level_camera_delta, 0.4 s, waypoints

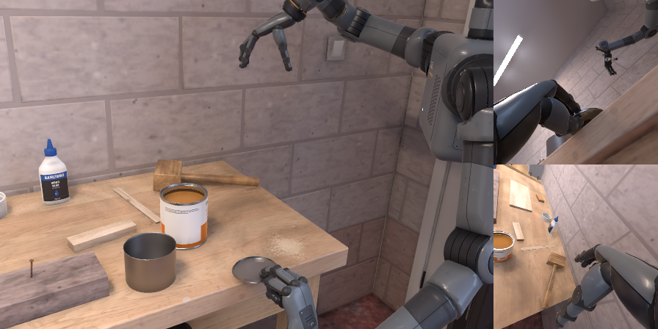R 57 181 1168, 0 100 0, -97 0 24, 96, tips 17 -13 122, 29 106 123, 6 107 125, -18 107 121. L 71 539 752, -66 0 75, 0 100 0, 0, tips 17 -38 123, 24 -53 125, 6 -54 124, -13 -40 65. Camera 551, 2 37 93, 100 -5 0

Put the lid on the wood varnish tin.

R500500500 L495462504499501501500t503479491i499512495m500509496r500500496
